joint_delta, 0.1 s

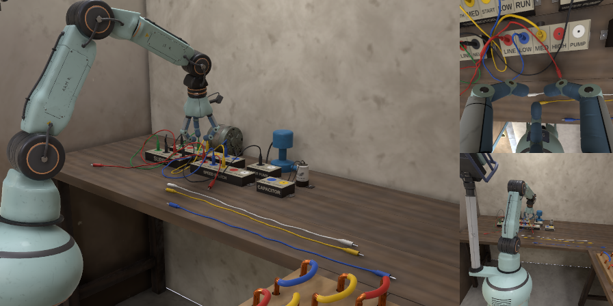R joints 12 11 96 12 55 108, 489 -64 150, 14 11 -98, -57 -80 -17, 27, tips 0 -22 132, 19 11 133, -19 11 133. Torso joints 134. Base. Camera -681 -1248 560, 72 64 -26, 67 -74 -1

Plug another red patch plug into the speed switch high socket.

R529509555512423493501t500500500i500500500m500500500 B500500500
